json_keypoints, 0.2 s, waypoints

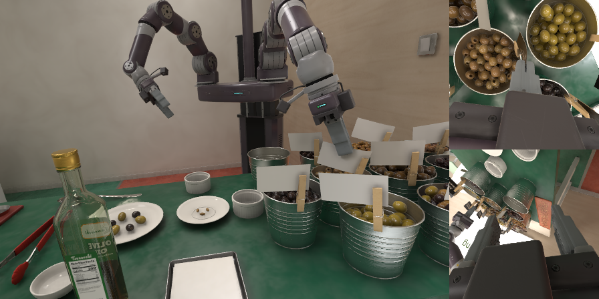R 456 -45 270, -3 73 -68, -61 -55 -57, 72. L 507 580 210, -8 36 -93, 99 9 -5, 0. Camera 1052 690 376, -75 -60 -29, -61 79 -7
{"right": {"points": [459.4, -132.8, 351.8, 484.5, -19.5, 296.2, 428.2, -70.6, 243.6]}, "left": {"points": [516.3, 537.0, 321.3, 516.9, 580.8, 209.2, 496.6, 579.1, 210.2]}}

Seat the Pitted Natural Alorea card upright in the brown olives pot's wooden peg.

{"right": {"points": [459.5, -133.0, 351.7, 484.5, -19.7, 296.2, 428.2, -70.8, 243.5]}, "left": {"points": [518.3, 534.2, 320.2, 518.0, 579.1, 208.5, 498.1, 577.6, 209.8]}}
